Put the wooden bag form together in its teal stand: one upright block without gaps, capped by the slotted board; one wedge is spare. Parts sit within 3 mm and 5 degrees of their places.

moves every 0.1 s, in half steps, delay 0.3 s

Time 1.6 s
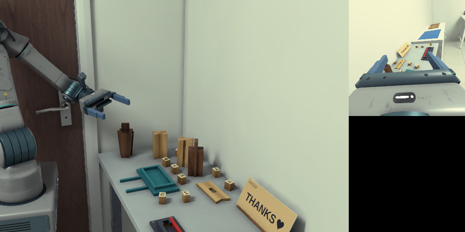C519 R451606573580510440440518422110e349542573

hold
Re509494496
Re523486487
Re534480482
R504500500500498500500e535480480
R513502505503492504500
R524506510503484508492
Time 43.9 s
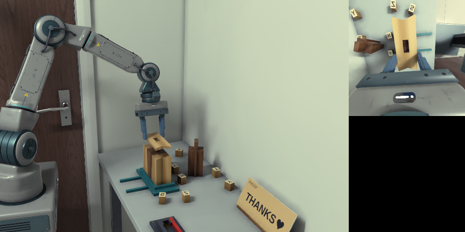C519 R483635579510597479408501460055e399541575

R500510500
R500510500
R500512500
R500512500
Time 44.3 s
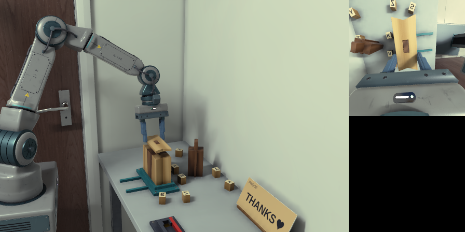C519 R483638579510597478408500460055e400542575

R500512500
R500510500
R500510500
R500512500
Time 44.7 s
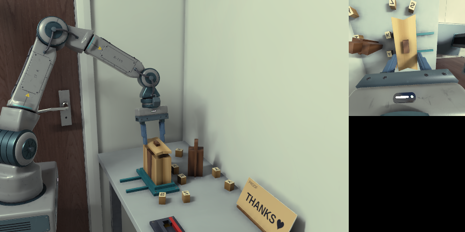C519 R483640579510597479408500460055e401543576

R500512500
R498510499
R498508499
hold
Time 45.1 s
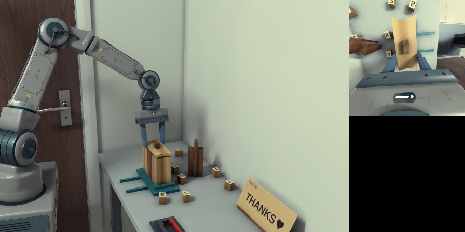C519 R483643579510597478408500460055e401544577

R500500500
hold
hold
hold
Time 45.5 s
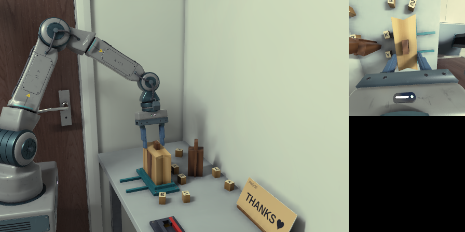C519 R483643579510597478408500460055e402544577

hold
hold
R501500498500500500517
hold
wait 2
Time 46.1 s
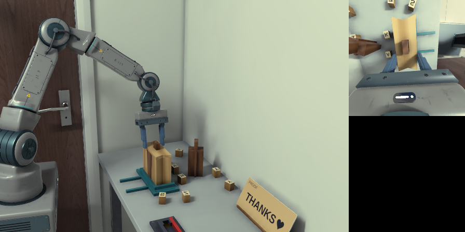C519 R483643579510597478408500460055e401544577

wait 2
R500484500500502500518
R499464502
R497440510
R492426520
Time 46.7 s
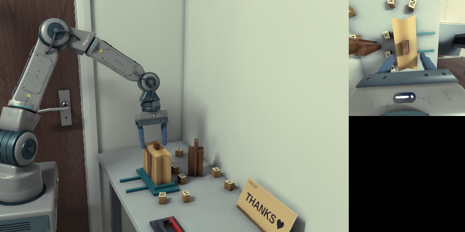C519 R483643579510597478408500460086e401543577

R485420537
R478424550e472488492
R477436556e477494501
R478448554e482498504
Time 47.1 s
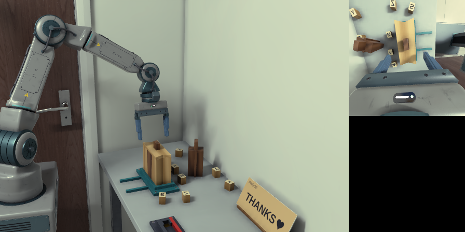C519 R482631582510597478408500461090e397540572

R483462541e487500502
R488472527e492500503
R494486515
hold
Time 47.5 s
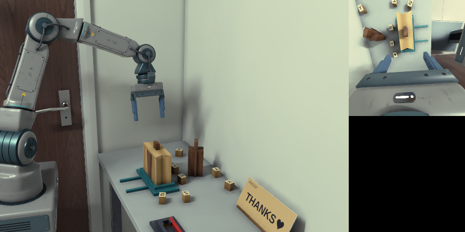C519 R477618592510597478408500461090e393539572

R500500500
hold
hold
hold
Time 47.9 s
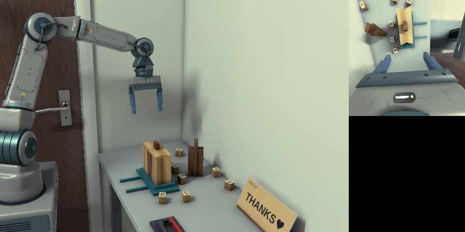C519 R476616595510597478408500461090e392539573

hold
hold
hold
hold
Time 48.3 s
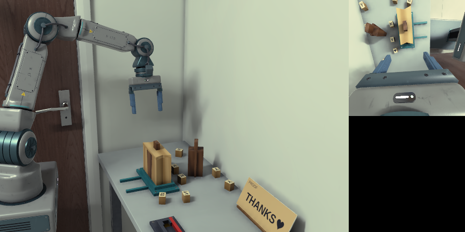C519 R476616595510597478408500461090e392539573

hold
hold
hold
hold
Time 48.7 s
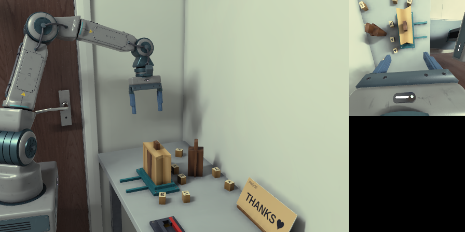C519 R476616595510597478408500461090e392539573

done
